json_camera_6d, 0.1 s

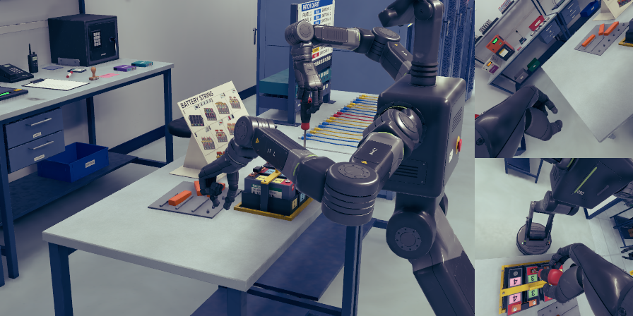R 217 -163 2042, -14 82 56, 41 56 -72, 38, tips 15 20 125, 24 73 125, 7 73 125, -10 40 65, -21 39 59. L -38 106 1563, 0 95 31, 81 18 -55, 6, tips 16 -32 124, 16 -62 126, 6 -43 74, -10 -40 66, -22 -39 59. Base. Camera 792, 0 -95 -31
{"right": {"position": [0.217, -0.163, 2.042], "rotation": [0.901, -0.128, 0.415, 0.411, 0.563, -0.717], "gripper": 0.038, "thumb": [0.015, 0.020, 0.125], "index": [0.024, 0.073, 0.125], "middle": [0.007, 0.073, 0.125], "ring": [-0.010, 0.040, 0.065], "little": [-0.021, 0.039, 0.059]}, "left": {"position": [-0.038, 0.106, 1.563], "rotation": [0.583, -0.255, 0.771, 0.812, 0.184, -0.553], "gripper": 0.006, "thumb": [0.016, -0.032, 0.124], "index": [0.016, -0.062, 0.126], "middle": [0.006, -0.043, 0.074], "ring": [-0.010, -0.040, 0.066], "little": [-0.022, -0.039, 0.059]}, "base": [0.000, 0.000, 0.000]}

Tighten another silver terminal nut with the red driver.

{"right": {"position": [0.216, -0.163, 2.044], "rotation": [0.584, -0.248, 0.773, 0.770, 0.470, -0.431], "gripper": 0.038, "thumb": [0.015, 0.020, 0.125], "index": [0.024, 0.072, 0.125], "middle": [0.007, 0.074, 0.125], "ring": [-0.010, 0.040, 0.066], "little": [-0.021, 0.039, 0.060]}, "left": {"position": [-0.038, 0.107, 1.563], "rotation": [0.583, -0.256, 0.771, 0.812, 0.184, -0.554], "gripper": 0.006, "thumb": [0.015, -0.032, 0.124], "index": [0.016, -0.062, 0.126], "middle": [0.006, -0.043, 0.074], "ring": [-0.010, -0.040, 0.066], "little": [-0.021, -0.039, 0.059]}, "base": [0.000, 0.000, 0.000]}
